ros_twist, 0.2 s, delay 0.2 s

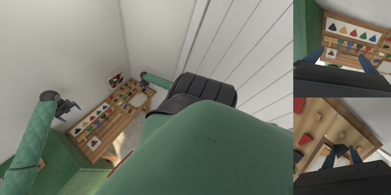R 576 -714 44, 0 0 -100, -65 -76 0, 44. L 763 -36 262, 0 0 -100, 0 -100 0, 110. Base. Camera 106 -69 930, 34 -50 -80, -83 -57 0

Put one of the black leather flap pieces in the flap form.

right_twist: {linear: {x: -0.084, y: 0.107, z: -0.028}, angular: {x: 0.00, y: -0.01, z: -1.20}}
right_gripper: {position: 0.043}
left_twist: {linear: {x: 0.000, y: 0.000, z: 0.000}, angular: {x: 0.00, y: 0.00, z: 0.00}}
left_gripper: {position: 0.110}
cmd_vel: {linear: {x: 0.000, y: 0.000}, angular: {z: 0.00}}
